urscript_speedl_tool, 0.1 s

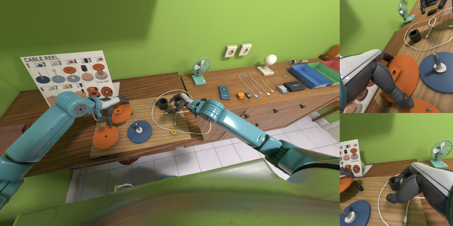R 2 458 355, -77 64 4, 5 0 100, 29, tips 15 16 125, 15 77 126, 6 43 74. L -256 479 328, 3 100 2, -36 3 -93, 96, tips 15 24 117, 22 -116 118, 4 -116 121. Base. Camera 1414, 0 83 56, 100 0 0

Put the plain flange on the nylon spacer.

speedl(in_tool([0.000, 0.000, 0.000, 0.00, 0.00, 0.00]), a=5) # right
rq_move(179) # right
set_thumb([0.000, 0.000, 0.000]) # right
set_index([0.000, 0.000, 0.000]) # right
set_middle([0.000, 0.000, 0.000]) # right
speedl(in_tool([0.213, 0.032, -0.035, -0.01, 0.02, 0.20]), a=5) # left
rq_move(0) # left
set_thumb([0.000, 0.000, 0.000]) # left
set_index([0.000, 0.000, 0.000]) # left
set_middle([0.000, 0.000, 0.000]) # left
set_base([0.000, 0.000, 0.00])
